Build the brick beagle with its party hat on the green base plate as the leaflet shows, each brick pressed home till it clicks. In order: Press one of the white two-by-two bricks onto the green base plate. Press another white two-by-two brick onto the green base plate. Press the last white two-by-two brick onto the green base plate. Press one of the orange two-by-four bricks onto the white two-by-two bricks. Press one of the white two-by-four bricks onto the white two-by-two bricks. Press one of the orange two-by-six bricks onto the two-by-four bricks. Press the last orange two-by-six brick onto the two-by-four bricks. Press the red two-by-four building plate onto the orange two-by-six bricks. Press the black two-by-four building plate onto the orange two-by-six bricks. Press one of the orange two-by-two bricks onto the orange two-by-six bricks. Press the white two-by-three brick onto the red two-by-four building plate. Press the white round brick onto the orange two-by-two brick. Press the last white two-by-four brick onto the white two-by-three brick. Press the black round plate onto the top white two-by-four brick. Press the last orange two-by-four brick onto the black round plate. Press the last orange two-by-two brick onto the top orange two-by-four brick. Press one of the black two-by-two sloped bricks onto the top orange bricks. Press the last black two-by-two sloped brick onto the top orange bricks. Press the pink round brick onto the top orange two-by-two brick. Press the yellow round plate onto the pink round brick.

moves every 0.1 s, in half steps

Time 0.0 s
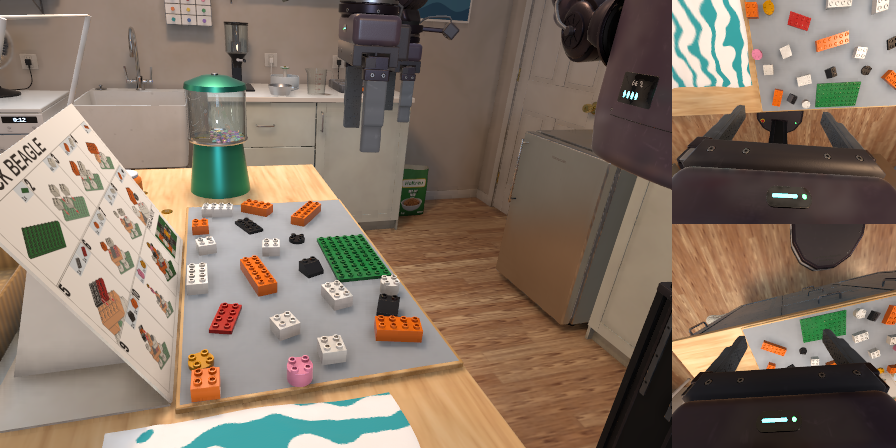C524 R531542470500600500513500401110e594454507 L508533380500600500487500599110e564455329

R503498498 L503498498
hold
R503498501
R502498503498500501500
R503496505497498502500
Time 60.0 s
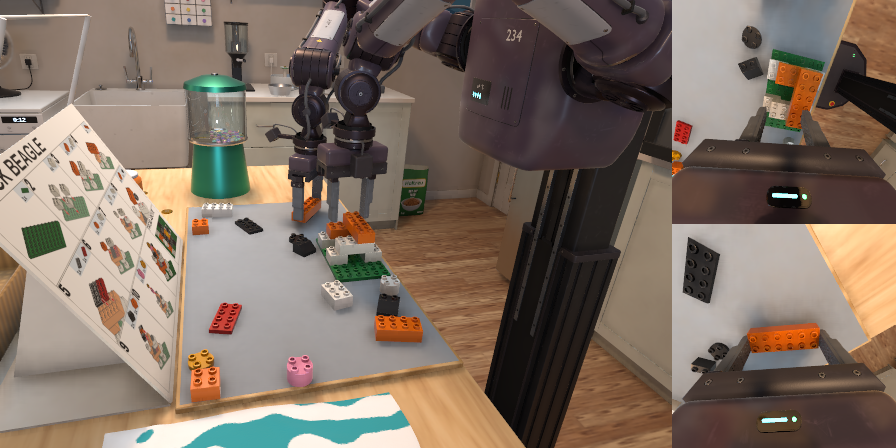C524 R490597477500600500533500595094e505493540 L509581432500600500592500539050e536480368

R516466463500486500500 L417498402500438500500e514512460
R521458449500478500500 L418508404500438500500e509520467
R529452433500472500500 L419510406501438502500e503524477
R539452411500464500500 L419516406500438500500e497528486
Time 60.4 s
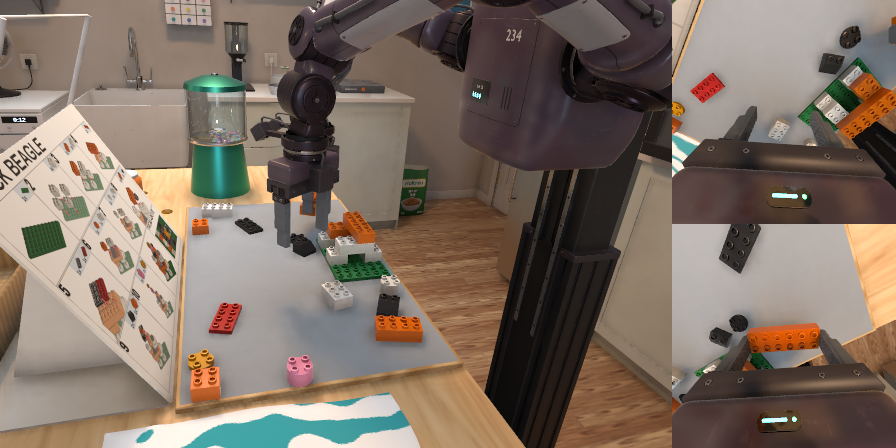C524 R494588465500600500517500599094e503488532 L488581408500600500560500580076e539483360

R544456392500456500500 L421520405498438501500e489532497
R544468387500454500500 L426526411498444501500e485536506
R545482396500458500500 L433530423498450501500e481538515
R534504423500468500500 L448530440498460501500
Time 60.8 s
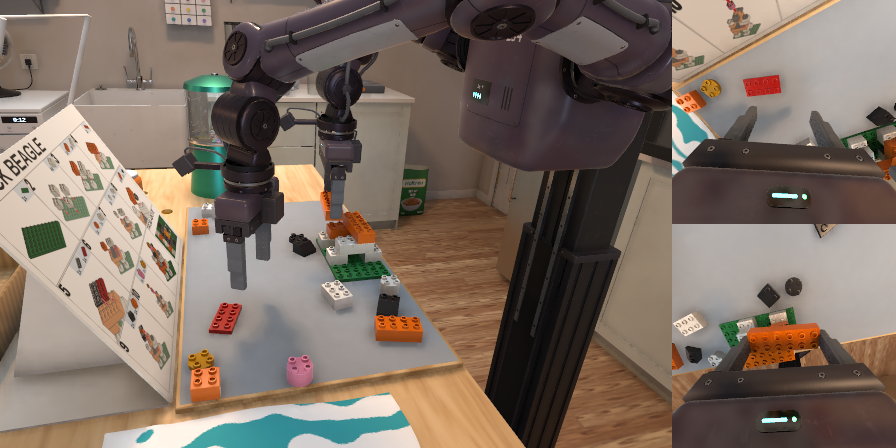C524 R503581442500600501484499599094e499483510 L472587388501600500520500598076e536491360

R522522450499478498500 L462528457499470503500
R510526478497490499500 L478524478499482503500
R505522497 L491518492
R502512503 L498508501498498501500
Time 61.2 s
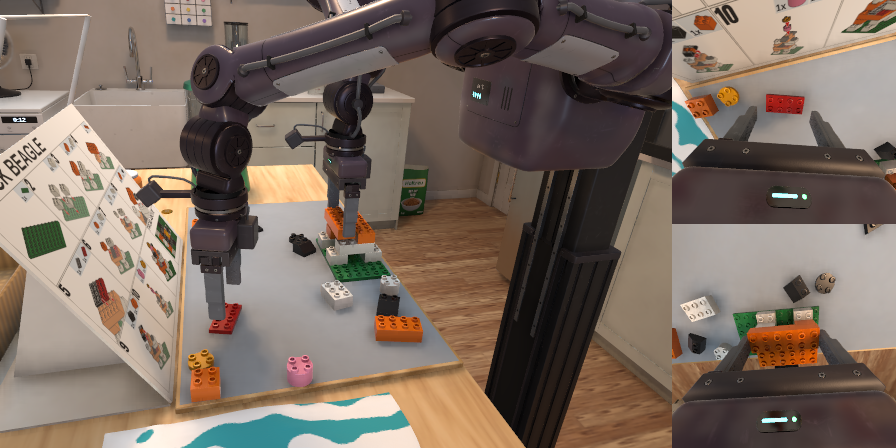C524 R506586435500600500474500597094e498485502 L466593381500600500504500600076e534496362

R502504503
L503498501
hold
hold
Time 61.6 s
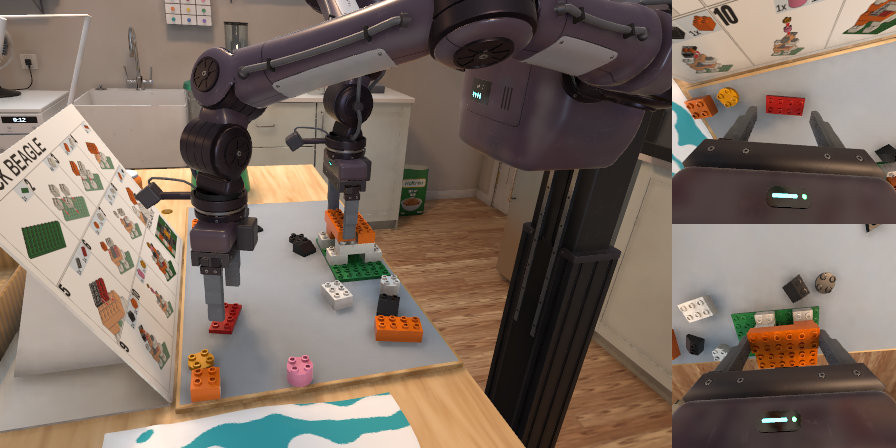C524 R506587435500600500474500597094e498486502 L465593381500600500504500600076e533497362

hold
L504500502
R502498503 L503498505
hold
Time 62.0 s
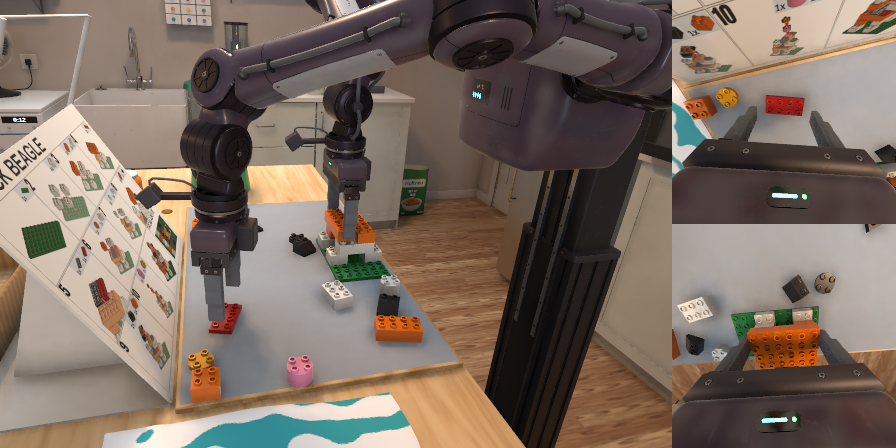C524 R506587435500600500474500597094e498486502 L465593382500600500504500600076e533497362

R501500502 L504498502
hold
hold
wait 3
R508500502
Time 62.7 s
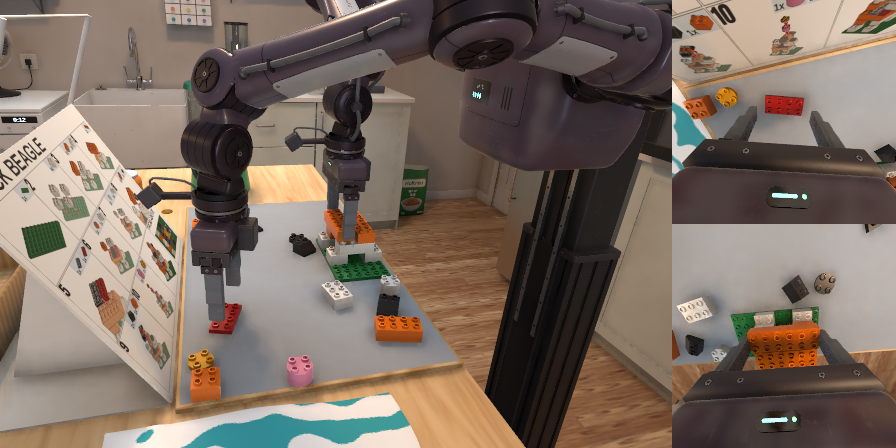C524 R506587435500600500474500597094e498486502 L466593382500600500504500600076e533497362

R511502503
R509502504
R504502502
R501502502
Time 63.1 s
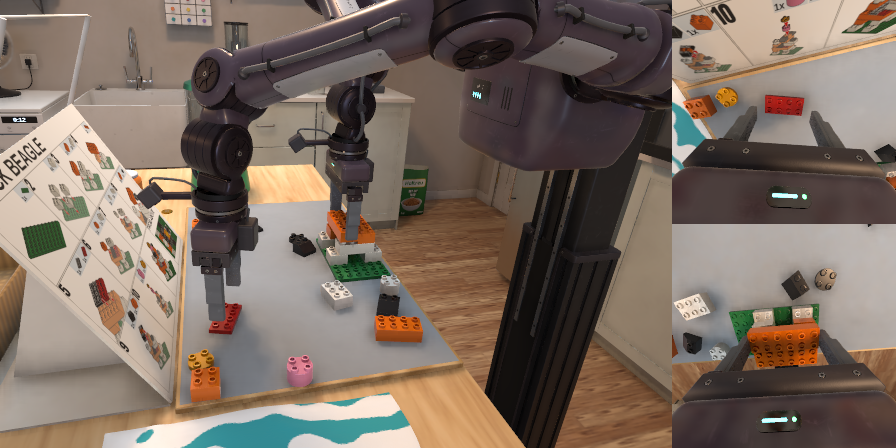C524 R507588436500600500474500597094e498486502 L466593382500600500504500600076e533497362

R503504501
R503504501
R503506501
R503514501
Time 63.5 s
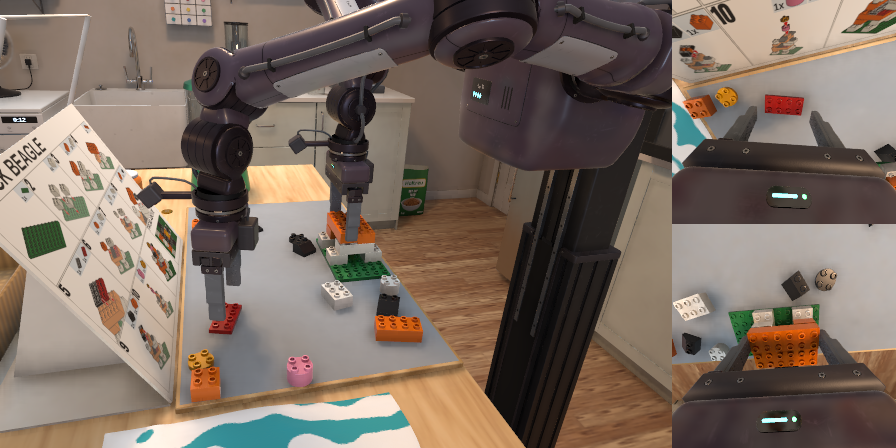C524 R507588436500600500474500597094e498486502 L466593382500600500504500600076e533497362

R503522501
R503524501
hold
hold
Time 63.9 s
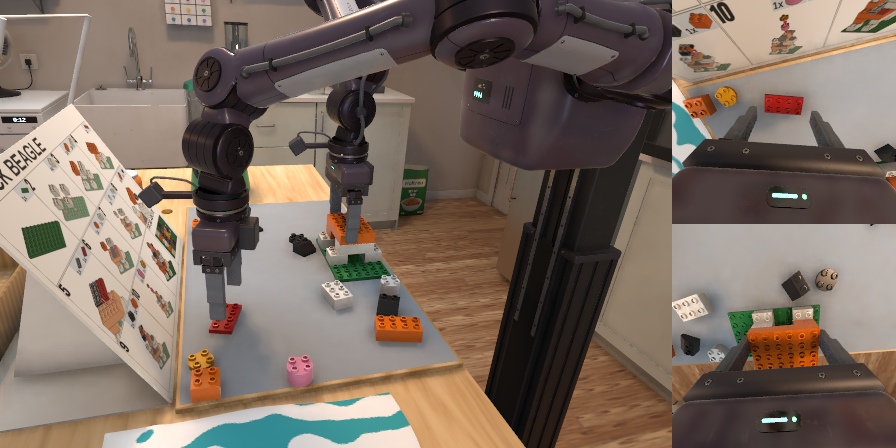C524 R507589436500600500474500597094e498487501 L466593382500600500504500600076e533497363

R503508501 L500520500
R503500501 L498536501
R503498501 L501534502
L503522501
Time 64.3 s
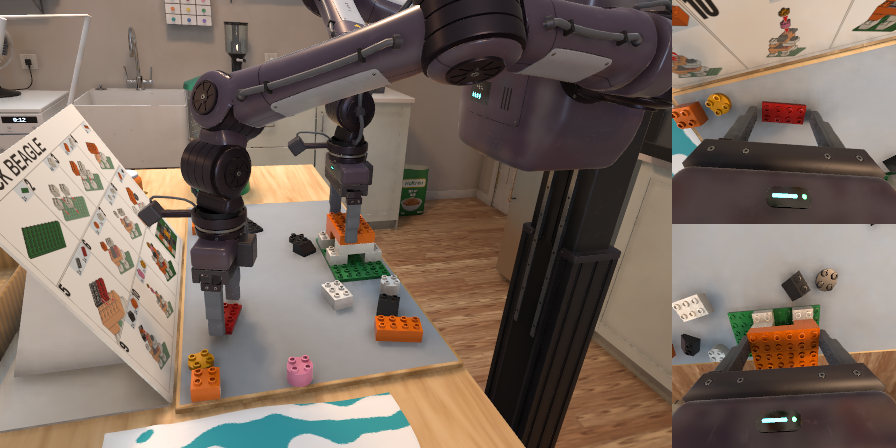C524 R507589436500600500474500597094e498487502 L465600382500600500504500600076e532500364

L504512500
R504498502500500500514 L505504502500500500460
L504500502500500500460
L503500501500500500460
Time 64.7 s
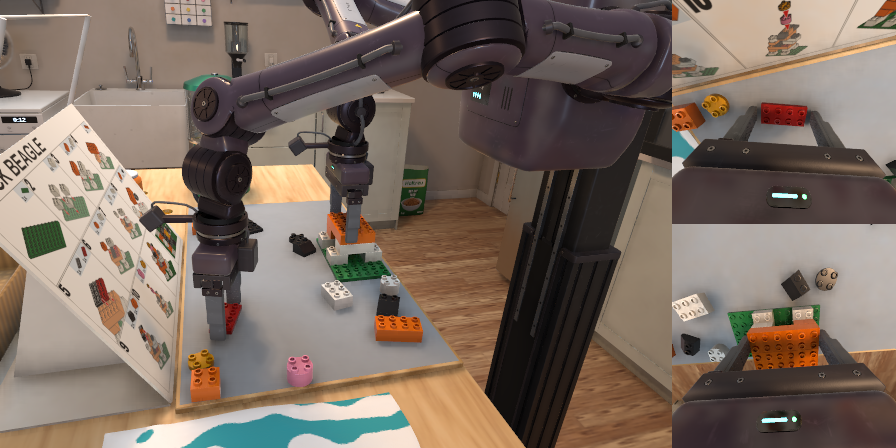C524 R507589436500600500474500597094e498487502 L465601382500600500504500600073e532502364

L503500501
L503498501501500502460
L503498501501500502490
R503496501 L503496501500500500490
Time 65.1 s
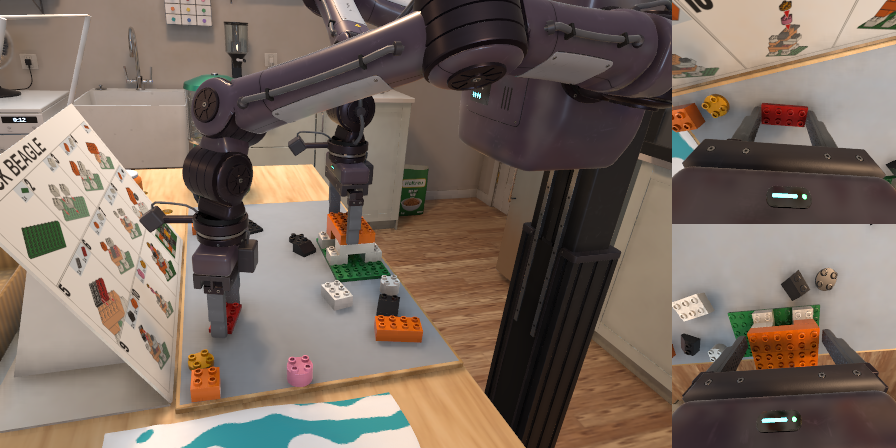C524 R507589436500600500474500597108e498487502 L465601382500600500504500600063e532502363

R503482501 L506492506500504500490
R494466506500498500500 L510484510500506500500
R462464522500490500500 L518476515500510500500
R428472543500480500468e510476545 L526472522500516500500
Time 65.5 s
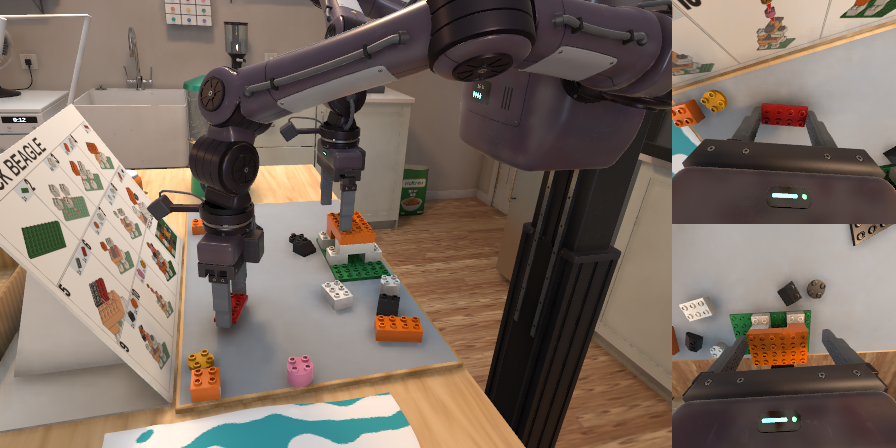C524 R504583438500600500471500596108e499484505 L467599384500600500509500600063e533499362

R405488556500476500500e509484548 L539466536500526500500e509466495
R399504557500474500500e506496538 L551460549499538498500
R399514557500474500500 L566458564499550498500
R401520556499476503500 L578460573500556500500
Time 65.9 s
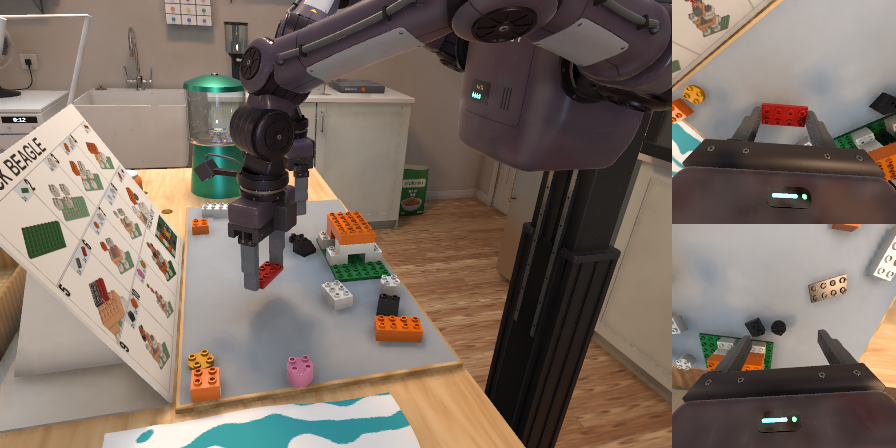C524 R479584451501600500451500587089e500482515 L480589396500600500541500591063e537490359

R410524551499476503500 L585462576500560500500
R423526546501480502500 L583466577502560499500e508462509
R441528534501484502500e488532500 L583470577501560497500e501466518
R457528525501488502500e487536498 L583476577499560498500e497476523
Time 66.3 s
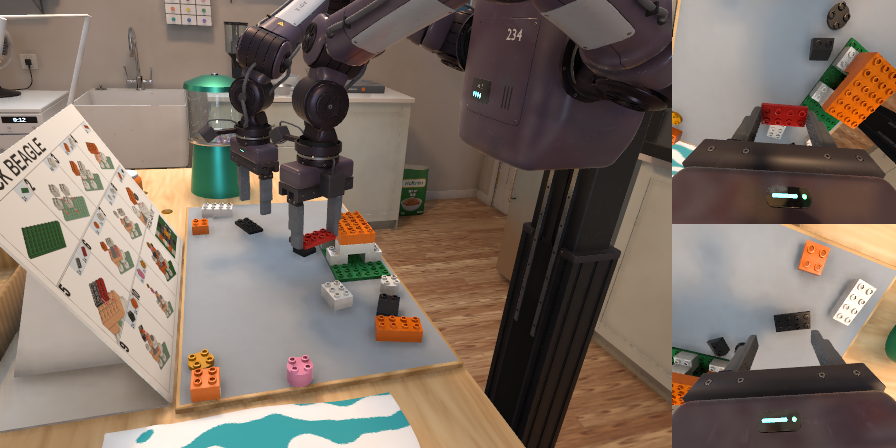C524 R464589459500600500440500580076e499486517 L495583412500600500574500567063e539482360

R477524516500494500500e491528496 L575484572500556500500e494482526
R491518505e494522497 L569490564502550499500e492486527
L555498549502540499500
R502502499501500502500 L541506536500530500500
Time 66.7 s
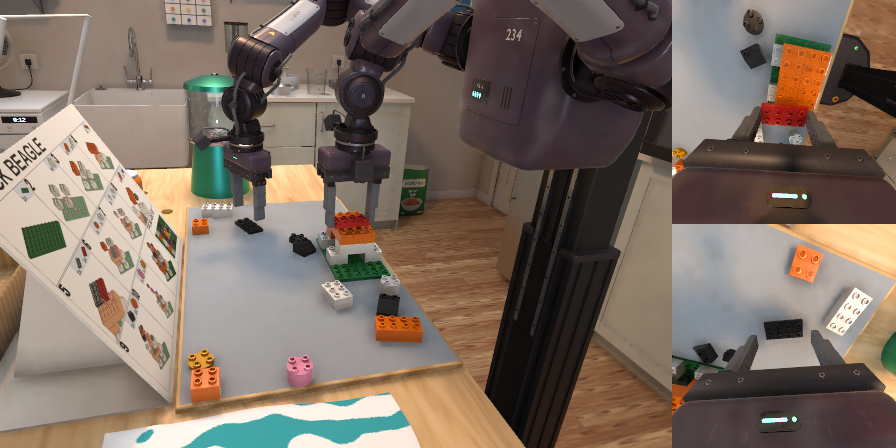C524 R460593462500600500438500578076e498490517 L511581427500600500595500532063e538478365

L526512522500518500500
L513512511500508500500
L505508504
hold
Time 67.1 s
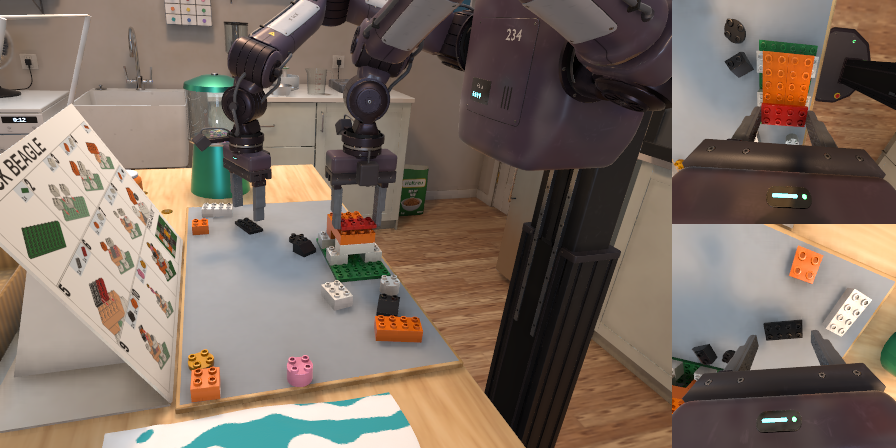C524 R460594462500600500438500578076e498490517 L513584429500600500597500526063e536479368

hold
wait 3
R503496498 L502498496
hold
hold
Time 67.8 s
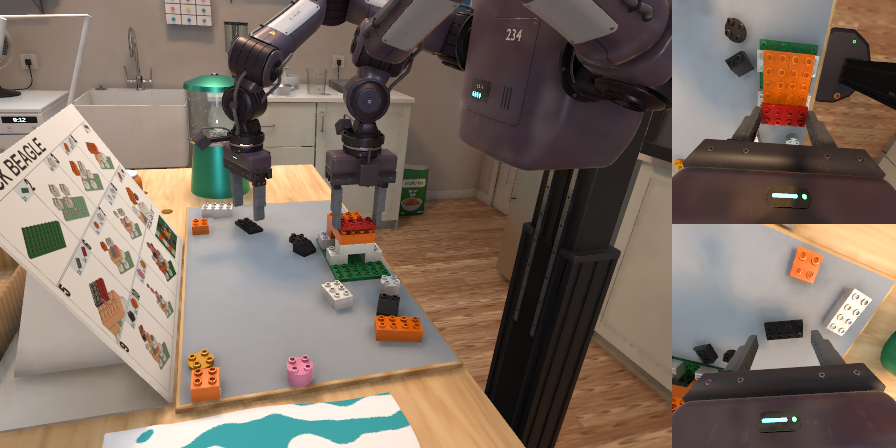C524 R460593461500600500438500578076e498490517 L513583429500600500596500526063e536479367

hold
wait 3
L502502499
L502506499
L503506501
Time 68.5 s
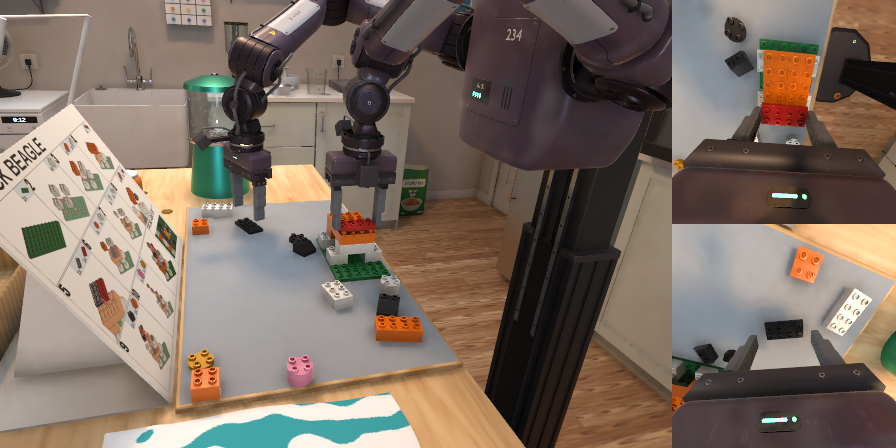C524 R460593461500600500438500578076e498490517 L513584429500600500596500526063e536480367

L503504501
L502504499
L502504499
L502510499
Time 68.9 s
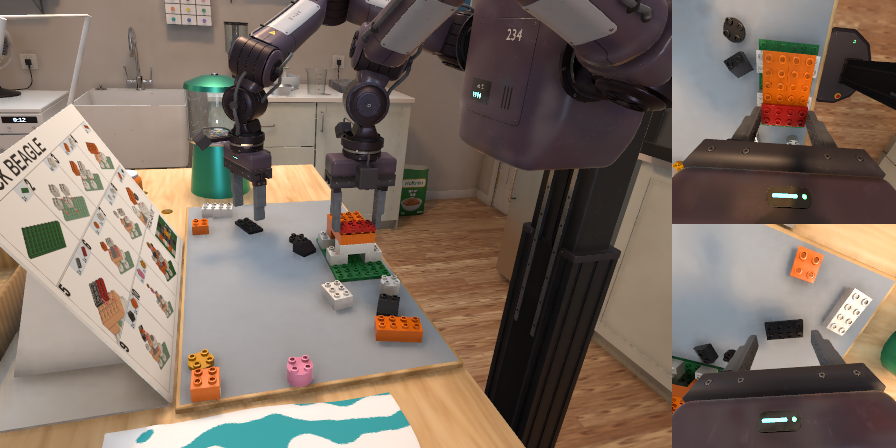C524 R460593461500600500438500578076e498490517 L513585429500600500597500526063e536480368

L502518499
L502518499
hold
hold
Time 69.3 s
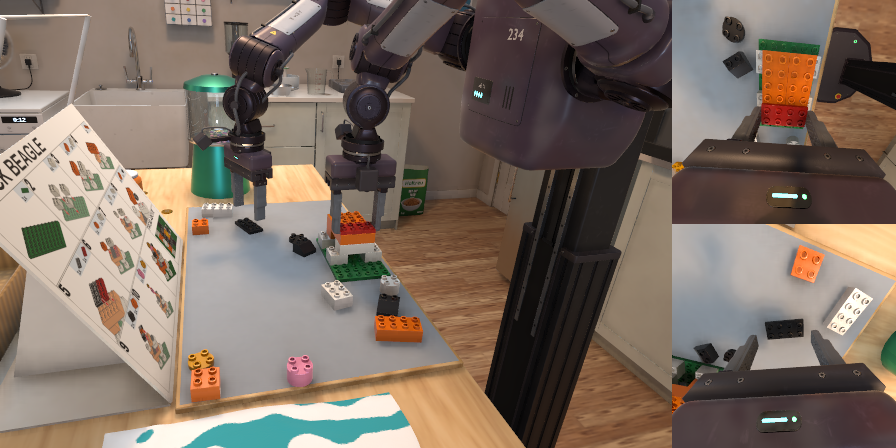C524 R460593461500600500438500578076e498490517 L513586429500600500597500526063e535481368

hold
R502520499 L503506498
R500538500 L502500499
R501536502
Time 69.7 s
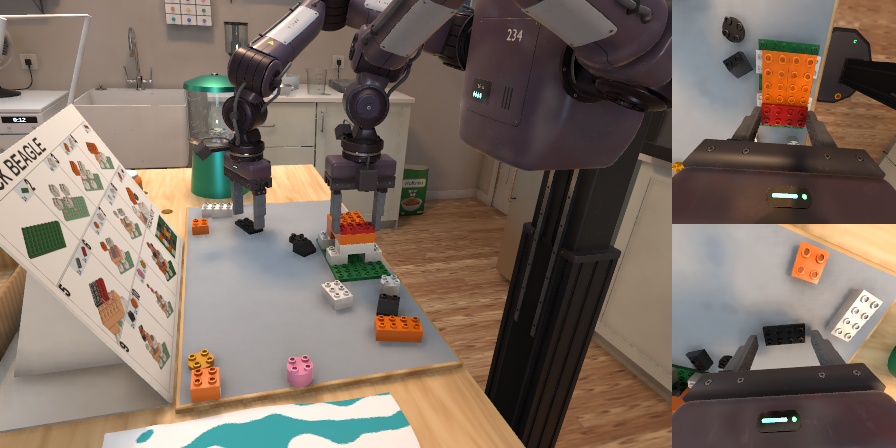C524 R460599461500600500438500578076e497493516 L513586429500600500597500526063e536481368

R503522501 L502498499
R504512500
R504506500498498501460 L504498500500500500513
R502500499498498501460
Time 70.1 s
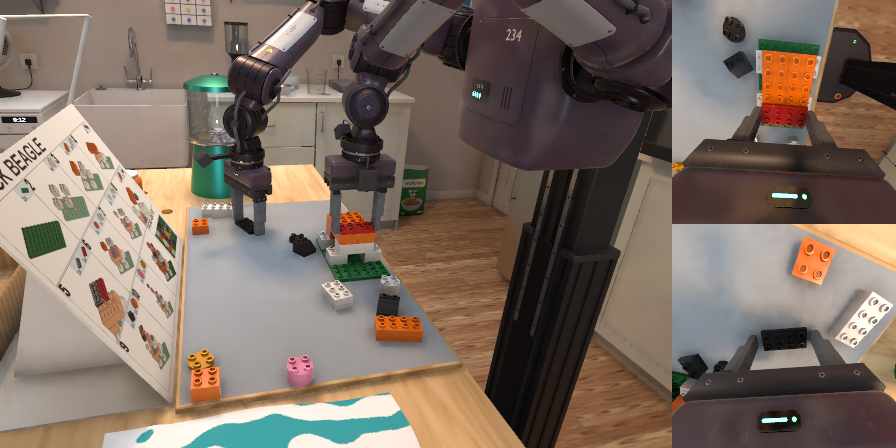C524 R460602461500600500437500578076e497495516 L513586429500600500596500526063e536481368

R503498501500500500460
hold
hold
R503498498500500500460
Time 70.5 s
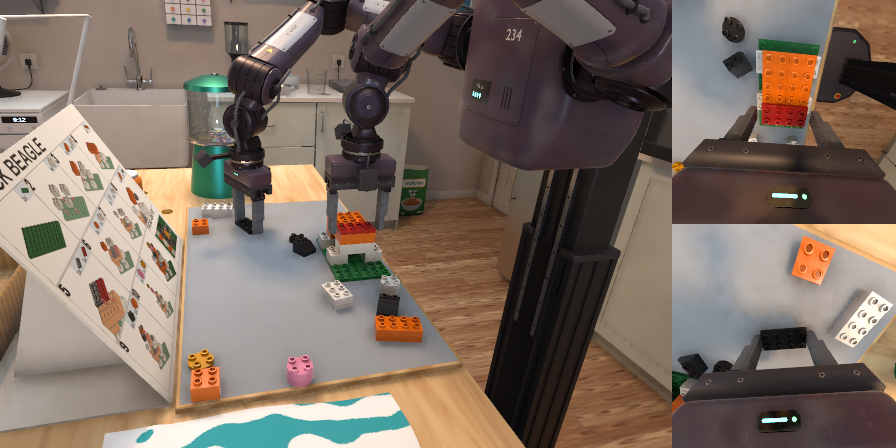C524 R460601461500600500437500578063e497495516 L513586429500600500597500526076e536481368

R502498499500500500490
R502498499500500500490 L502500499
R504498500500500500490 L501498497
R506490499500498500500 L501484493
R510480497501494502500 L495468482500500500468
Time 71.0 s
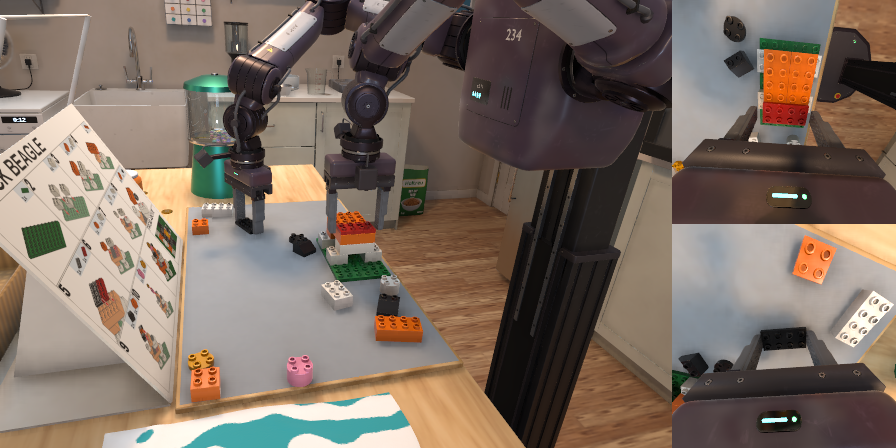C524 R460601461500600499437501577063e497495516 L512584428500600500596500526076e536480367

R518472492501490502500 L476464454e526476469
R529466486500484500500 L457468421500502500500e535478457
R546456476500472500500 L449478402e535488452
R565450468502460499500 L445488395e529496458
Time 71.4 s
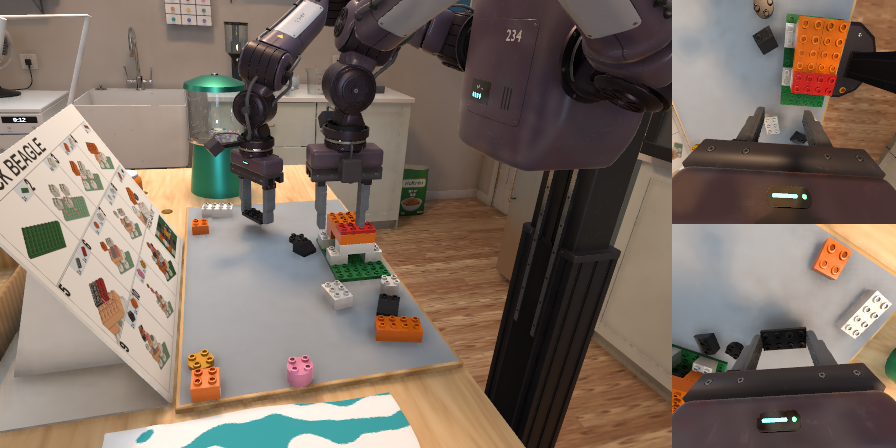C524 R466593458499600499427500568063e498489517 L504578413500600500597500525047e543476358

R585450459502448499500 L442494395
R600454453500438500500 L443500396500502500500
R607460449500432500500 L444502398
R607468449501430497500e510466460 L444506398e502526478
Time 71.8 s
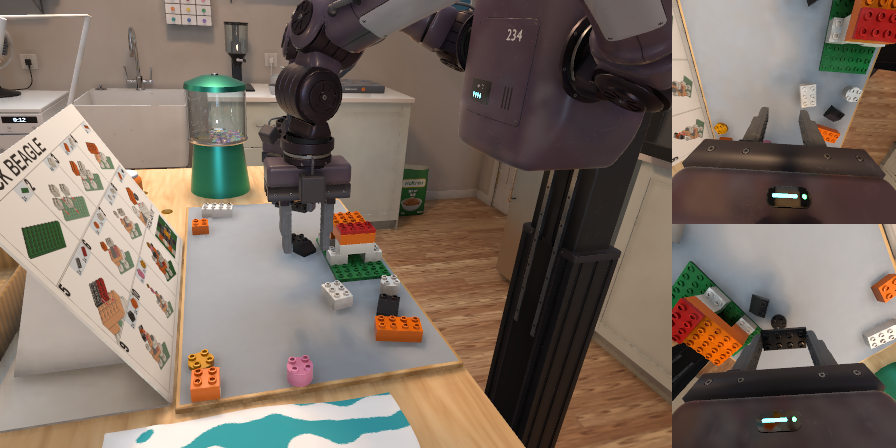C524 R487583448499600500404499529063e500481514 L491577390501600501597499524044e548477351

R601476452501436497500e508470454 L442512397499502503500e495538482
R591486458500442500500 L442516397e488540491
R574498465500452500500 L445520400e480536502
R557506475499464498500 L447524406e473544509
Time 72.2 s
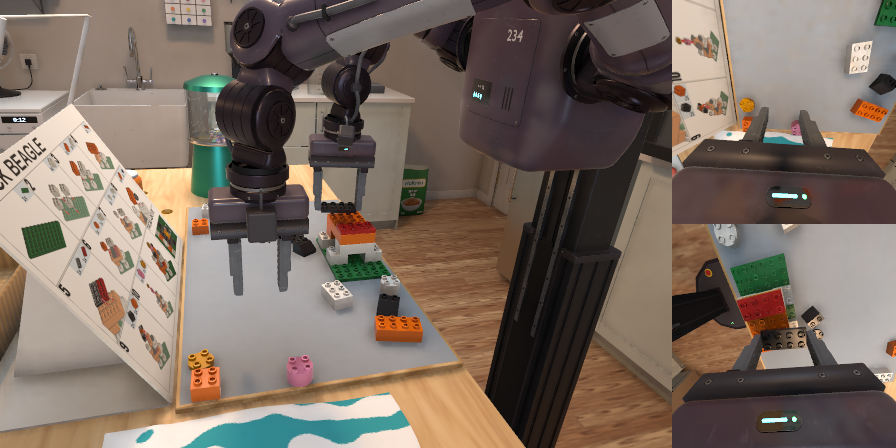C524 R506580439499600500401499484063e502476504 L478581367500600501597500524044e547485348

R534512487499480498500 L450530416498502501500e467546519
R516514496500492500500 L457534428e465548524
L468534447e471550521
L481534467
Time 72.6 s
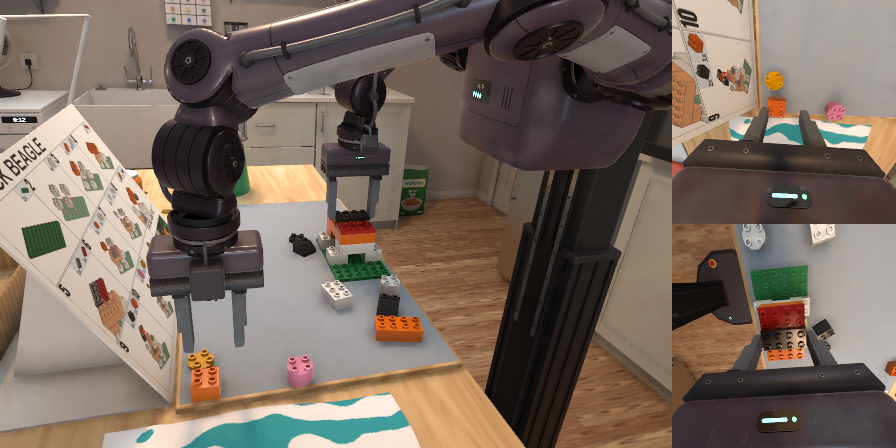C524 R511583436500600500403500474063e502476501 L469588350500600501597499523044e541495351

L491528484
R504498502 L498518497
L501508502
L502502503
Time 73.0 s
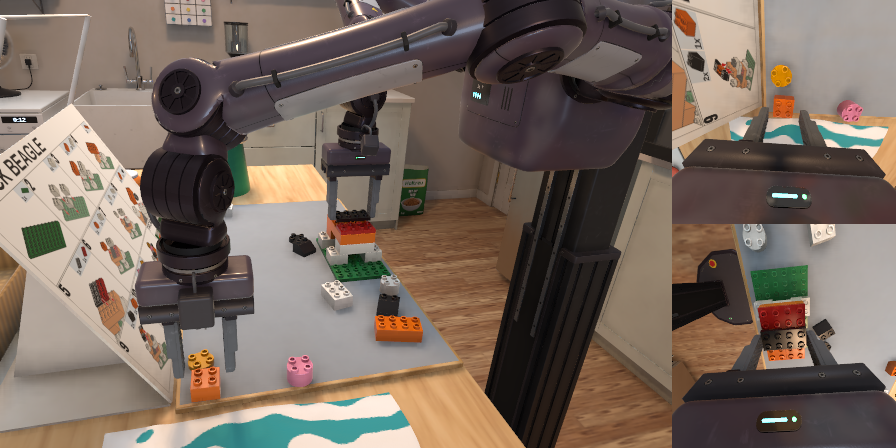C524 R511583436500600500403500475063e502476501 L467593347500600500597500523044e539498353

hold
hold
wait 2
R502500503 L505496504
R500500504
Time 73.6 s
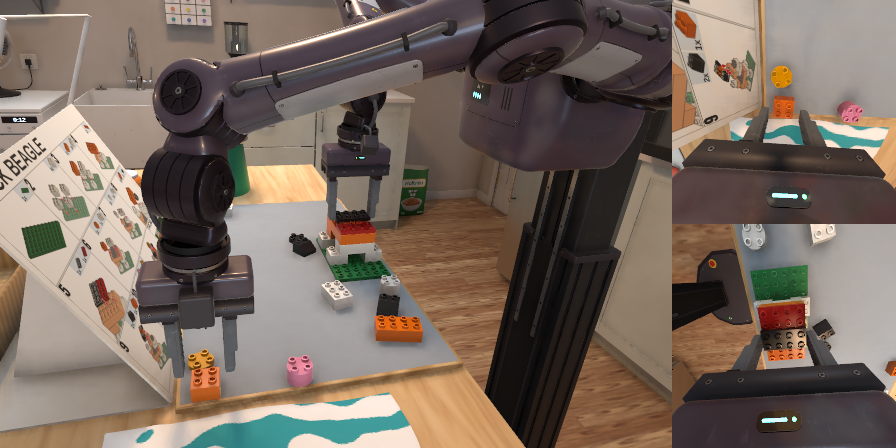C524 R511583437500600500403500475063e502476501 L467593348500600500597500523044e539498353

L503498505
hold
hold
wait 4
R503502505500498500500
